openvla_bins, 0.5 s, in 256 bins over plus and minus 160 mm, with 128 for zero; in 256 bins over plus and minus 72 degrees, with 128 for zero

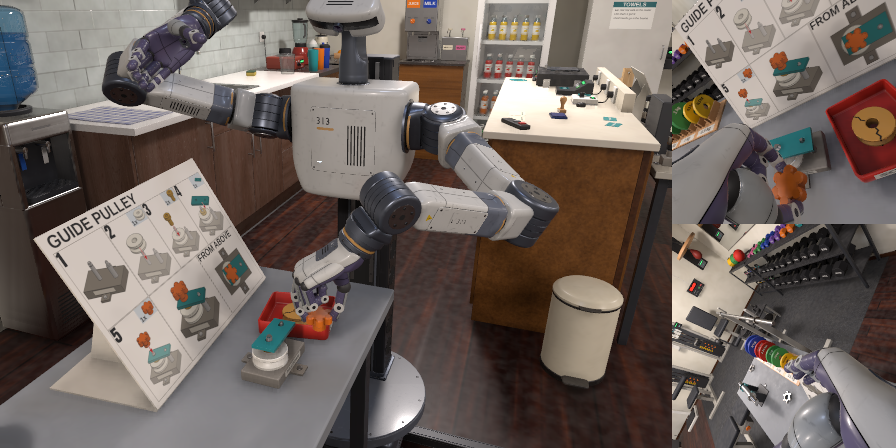R -272 -275 833, 33 54 -77, -89 44 -7, 96, tips 15 -12 123, 21 106 124, 4 106 125, -13 107 122, -28 104 102. L -27 145 831, 0 92 39, 100 -1 2, 18, tips 15 -24 124, 15 -70 125, 6 -45 63, -10 -42 57, -22 -42 51. Camera 553, 0 -92 -39

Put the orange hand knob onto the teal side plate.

128 128 128 128 128 128 255 128 128 128 128 128 128 128 128 128 128 128 128 128 128 128 111 124 123 128 80 108 7 128 128 128 128 128 128 128 128 128 128 128 128 128 128 128
